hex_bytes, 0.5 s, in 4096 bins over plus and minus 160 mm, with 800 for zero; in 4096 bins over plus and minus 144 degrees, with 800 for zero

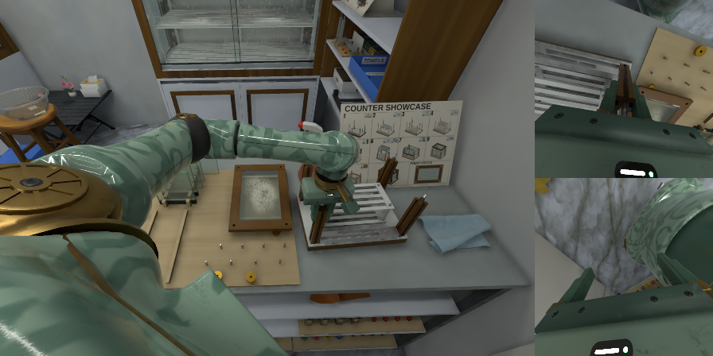R 158 876 -284, 1 100 1, -91 1 42, 110. L 136 507 372, 0 100 -1, -100 0 -9, 24. Base. Camera 1517, 0 71 71, 100 0 0

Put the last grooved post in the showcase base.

80080080080080080000180B8018378007FD8019A6800800800
